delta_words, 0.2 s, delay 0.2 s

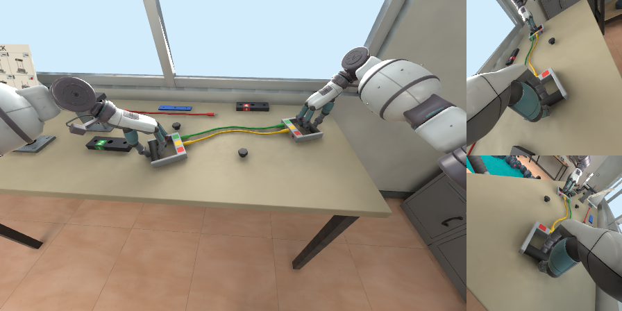R 329 419 603, 0 100 0, -97 1 -24, 20, tips 20 40 153, 30 80 155, 6 81 154. L -283 416 441, 1 100 2, -91 1 -42, 19, tips 22 -39 153, 30 -79 155, 5 -80 154. Base. Camera 440, 0 71 71, 100 0 0

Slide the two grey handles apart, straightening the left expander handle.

R right 2 away 5 cw 1 close 15t504527490i499479493m500492498 L left 17 down 1 away 19 cw 11 tipleft 1 close 15t502472490i500519494m501509497 B500500500
